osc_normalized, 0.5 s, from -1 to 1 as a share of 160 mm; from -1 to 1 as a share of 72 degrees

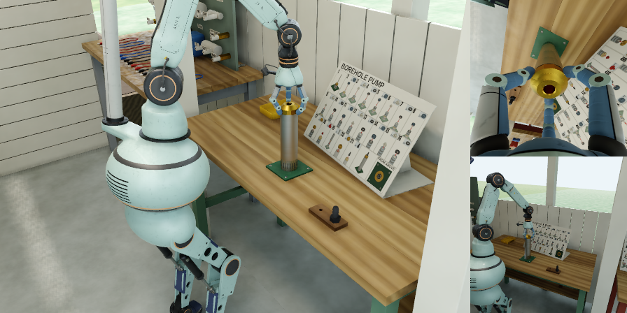R 275 -253 233, 0 1 -100, 93 -36 0, 52, tips 0 -33 146, 30 16 146, -29 18 146. Base. Camera -880 -1169 880, 61 62 -49, 69 -72 -6

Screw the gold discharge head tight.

[0.000, 0.001, -0.002, -0.002, 0.003, -0.732, 0.49, 0.000, 0.000, 0.000, 0.000, 0.000, 0.000, 0.000, 0.000, 0.000, 0.000, 0.000, 0.000]
